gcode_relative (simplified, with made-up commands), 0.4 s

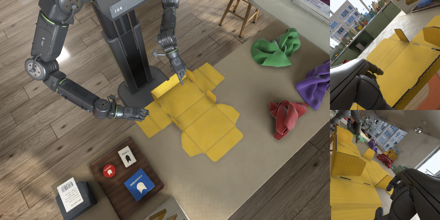R 413 -216 69, 27 33 -90, 57 71 43, 22, tips 14 15 91, 13 64 92, 5 37 63, -8 34 56, -18 33 50. L 353 48 73, 13 -2 -99, -98 14 -13, 61, tips 13 11 103, 13 -89 104, 6 -37 62, -8 -34 55, -18 -32 50. Base. Camera 773 -297 944, -33 19 -92, 61 79 -6

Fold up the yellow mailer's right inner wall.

T1 G91 G1 X-15.9 Y-22.8 Z-52.9 A4.3 B-3.3 C0.9 S22.6
T2 G91 G1 X2.7 Y-0.1 Z-48.9 A0.1 B0.1 C1.2 S61.2
